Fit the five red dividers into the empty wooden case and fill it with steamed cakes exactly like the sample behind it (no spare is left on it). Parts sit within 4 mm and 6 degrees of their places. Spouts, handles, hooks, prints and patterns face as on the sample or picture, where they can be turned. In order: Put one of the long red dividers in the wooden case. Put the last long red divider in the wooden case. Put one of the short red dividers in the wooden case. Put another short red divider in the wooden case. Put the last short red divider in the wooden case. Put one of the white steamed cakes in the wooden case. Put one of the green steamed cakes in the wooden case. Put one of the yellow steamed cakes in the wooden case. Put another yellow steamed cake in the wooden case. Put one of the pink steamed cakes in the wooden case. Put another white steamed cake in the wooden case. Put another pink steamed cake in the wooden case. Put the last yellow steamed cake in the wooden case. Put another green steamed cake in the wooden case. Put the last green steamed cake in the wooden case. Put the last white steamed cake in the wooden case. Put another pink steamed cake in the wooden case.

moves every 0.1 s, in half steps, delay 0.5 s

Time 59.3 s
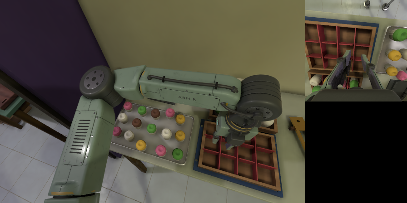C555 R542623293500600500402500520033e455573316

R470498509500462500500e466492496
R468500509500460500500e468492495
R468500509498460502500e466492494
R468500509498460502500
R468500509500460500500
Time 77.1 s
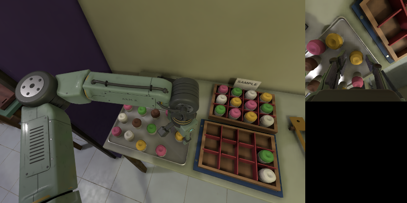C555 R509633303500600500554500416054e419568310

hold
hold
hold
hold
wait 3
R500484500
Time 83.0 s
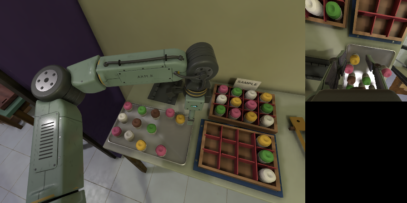C555 R517622319500600500481500402054e430566313

hold
hold
R500516500
R500532500
R500540498
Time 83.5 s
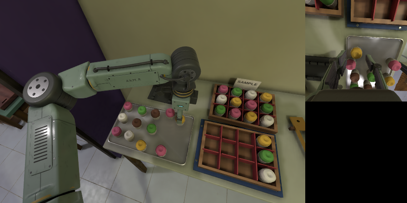C555 R511625321500600500474500403054e421570311

R500536498e498512502
R500522500
hold
hold
R500500500500500500483
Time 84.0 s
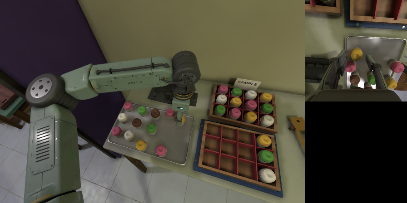C555 R511629321499600500474500403054e422572312

hold
hold
hold
hold
hold
hold
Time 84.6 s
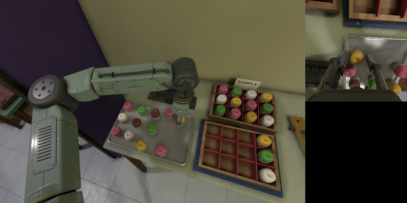C555 R511633321500600500474500403054e422574312

hold
R500486500
R500466500
R502438498
R510420491500498500500e511460496
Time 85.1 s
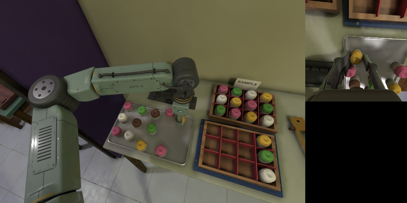C555 R511633321500600500474500403038e422574312

R534430467500486500500e533452499
R561456441500474500500e558458506
R575480427500468500500e571470510
R578494424500466500500e578474509
R580500422498464500500e582476506
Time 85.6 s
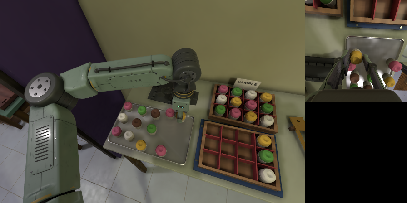C555 R512624321500600500474500403038e422571311

R580500422500464500500e585474500
R580500422500464498500e588478497
R580500424500464498500e588486495
R582500425498464498500e598512496
R577506428498466500500e594518494
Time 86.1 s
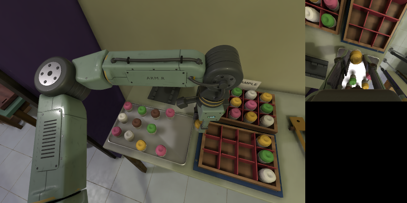C555 R528615304499600500500500400038e437561313

R570518433500470498500
R559532441500478498500
R534550465500488498500
R512564490
R502558498e505524505
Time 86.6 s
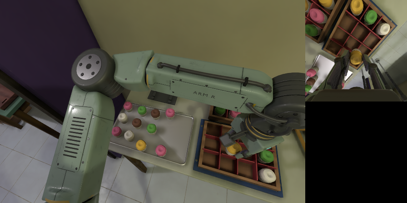C555 R552616281499600500535500407038e467558311

R500538500e499514504
R500522500e500508502
R498512502e498504502
hold
hold
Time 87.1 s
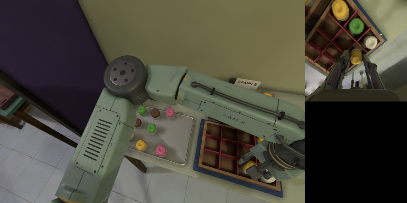C555 R560629273500600500545500411038e478563309

hold
R500500500500500500511
hold
hold
hold
hold
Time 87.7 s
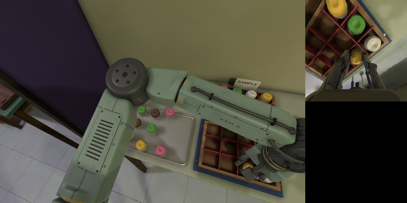C555 R560632273500600500545500411038e478564310

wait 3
R500488500
R498472502
R481454505
R460446509500500500506
R433460515e429476510
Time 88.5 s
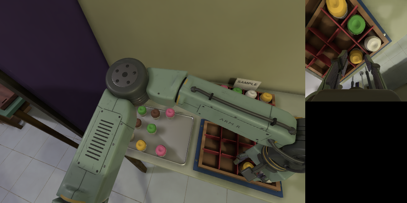C555 R560632273500600500545500411049e478564310

R409478521e407482513
R399492523e397492511
R397498523e393500506
R399500523e394506500
R396502525e390506494
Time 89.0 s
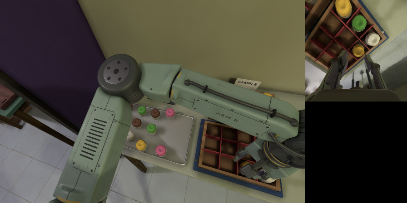C555 R556623274500600500545500411049e473561310

R397502523
R397500523
R401500524
R399504523e391520463
R407510521e399520459
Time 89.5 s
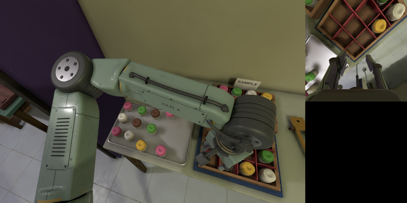C555 R530620280501600501545500411055e445559313

R418516519e414520457
R445520513e444520470
R470520507
R489514502
hold
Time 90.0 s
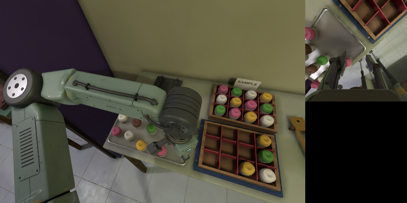C555 R503621287501600500545500411055e414563307

hold
hold
R502516500
R504532501
R504538499
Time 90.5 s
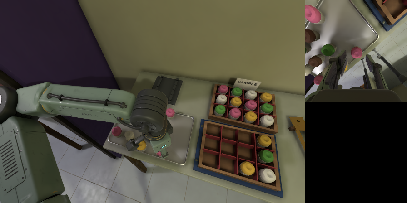C555 R490625290501600500545500411055e400568300

R502534498
R500522498500500500500
hold
hold
R500500500500500500482
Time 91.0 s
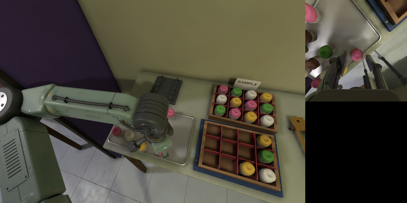C555 R490629290500600500545500411055e400570301

hold
hold
hold
hold
hold
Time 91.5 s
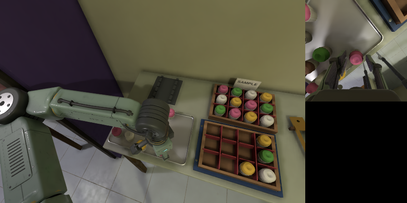C555 R490633290500600500545500411055e401572302

hold
hold
R500484500
R502464500
R506436501e509462495
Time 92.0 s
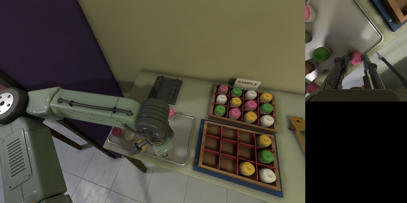C555 R490633290500600500545500411038e401572302

R518418499
R555430497
R592458497
R612482497e620466545
R616494495e624472537
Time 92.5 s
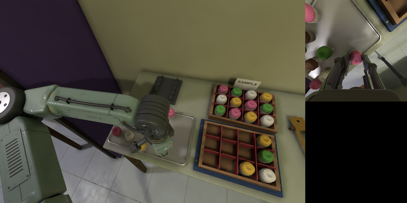C555 R491628290500600500545500411037e401571301

R618500496e625482529
R616502497e620490520
R616502497e618494512
R618500496e617498505
R620502496e614502499
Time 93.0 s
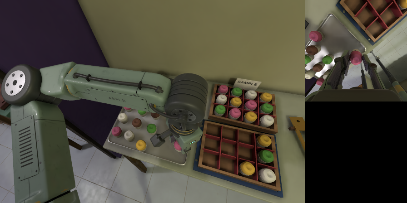C555 R511615289499600500545500411037e419560308

R616506497e611504490
R608516498e602512487
R594530498e587518486
R559552498
R524568500
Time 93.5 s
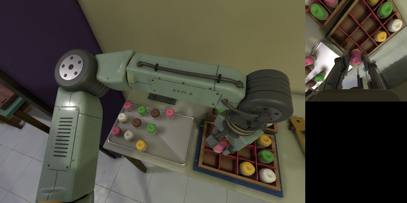C555 R542615287499600500545500411037e452557312

R506562503
R500546502
R498528502
R500514500
hold
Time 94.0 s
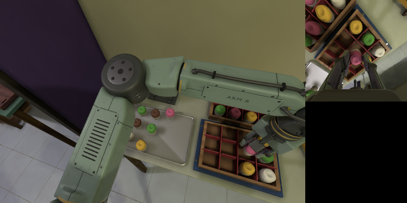C555 R564623286499600500545500411037e477561309

R500500500
hold
hold
R500500500500500500511
hold
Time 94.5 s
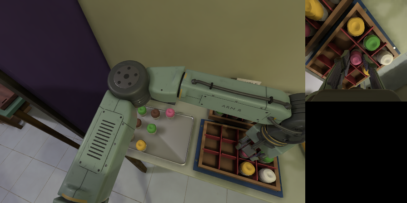C555 R565632286500600500545500411037e478567310

hold
hold
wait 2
R500486500
R496472501e494480497
R478454509500498500500e476472500
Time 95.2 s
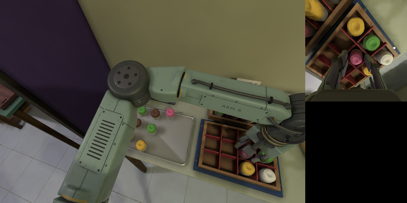C555 R565632286500600500545500411048e478567310

R455446515500498500506e453468504
R429460525500496500500e427476510
R410480531e407486513
R399494534500496502500e397494511
R397498533500494502500e396498505
R395500535500494502500e391502500
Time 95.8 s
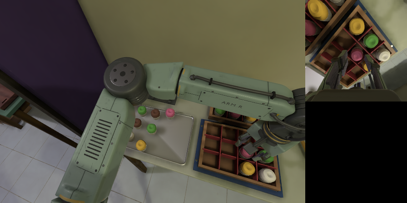C555 R563626287500600500546500411048e475563310

R399500534498494502500e394502492
R399500534e395506486
R397502535500496502500e394506478
R397502535500494500500e393510472
R397500533500494502500e398510467
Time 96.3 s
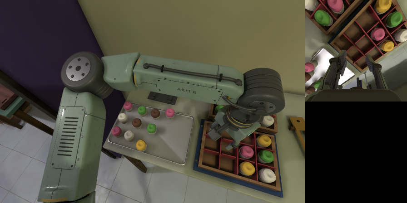C555 R539620295500600501549501413054e450559313

R397500535500494502500e403510459
R399500536500494502500e404510453
R399500534e413514451
R399500534500496502500e418516448
R399500534500494502500e426516445
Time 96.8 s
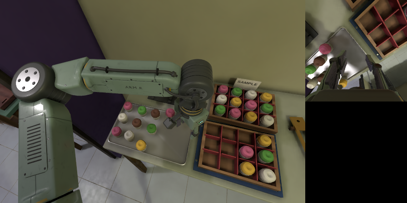C555 R512621305501600500554500416054e421561309

R397500535500494502500e429518441
R397500535500494500500e435516438
R401502534500494500500e443514440
R403508532e451514443
R416514528502496502500
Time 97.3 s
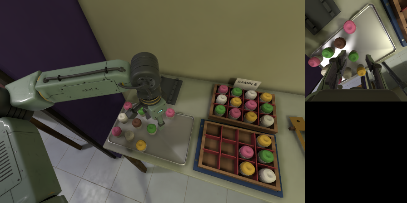C555 R485620314500600500557500418054e396565296

R444520519
R470522509500498502500
R489514502
R498504502
hold
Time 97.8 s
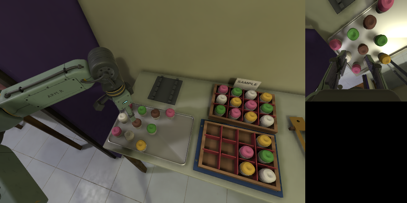C555 R457621324501600500561499421054e379570280

hold
R502516500
R502532500
R500540500
R500536502
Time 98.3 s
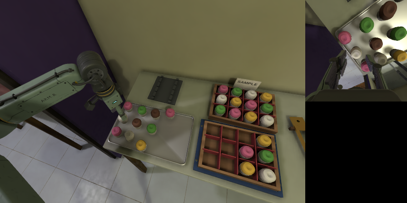C555 R449625327500600500563500422054e375573276

R500522500
hold
hold
R500500500500500500483
hold
